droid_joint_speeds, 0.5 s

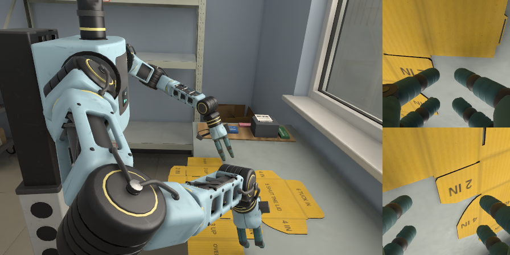R joints 43 71 -73 118 55 -44 -18, 454 -219 837, 40 30 -87, 24 88 42, 70, tips 19 -43 131, 19 43 131, -19 43 131, -19 -43 131. L joints 41 58 -66 107 56 -51 -51, 495 194 823, 38 -30 -88, 22 95 -22, 14, tips 19 16 131, 19 -15 131, -19 -15 131, -19 15 131. Torso joints 719. Base. Camera 208 -713 1331, 13 91 -38, 99 -13 3

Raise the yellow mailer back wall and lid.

[-0.24, 0.10, 0.21, -0.35, 1.60, 0.38, -0.03, 0.38, 0.000, 0.000, 0.000, 0.000, 0.000, 0.000, 0.000, 0.000, 0.000, 0.000, 0.000, 0.000, -0.08, -0.12, -0.06, 0.42, -0.49, -0.37, 0.55, 0.88, 0.000, 0.000, 0.000, 0.000, 0.000, 0.000, 0.000, 0.000, 0.000, 0.000, 0.000, 0.000, 0.000, 0.000, 0.000, 0.000]
